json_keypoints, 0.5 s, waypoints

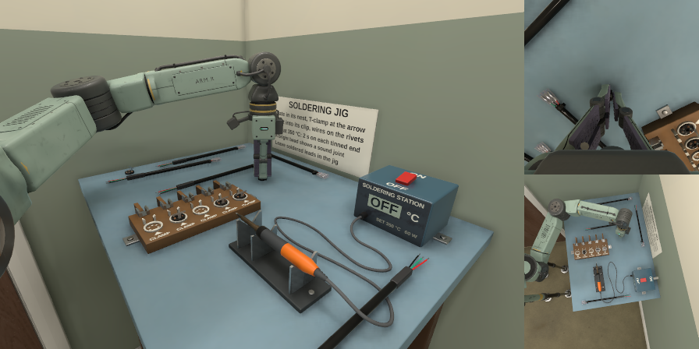R 761 131 25, 0 0 -100, -63 -78 0, 4. Base. Camera 325 -343 283, 62 68 -38, 74 -68 0
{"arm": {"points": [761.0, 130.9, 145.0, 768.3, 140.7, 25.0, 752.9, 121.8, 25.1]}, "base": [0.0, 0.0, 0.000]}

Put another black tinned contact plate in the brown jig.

{"arm": {"points": [743.6, 126.6, 160.0, 749.0, 135.0, 40.0, 737.2, 118.8, 40.1]}, "base": [0.1, 0.2, 0.000]}
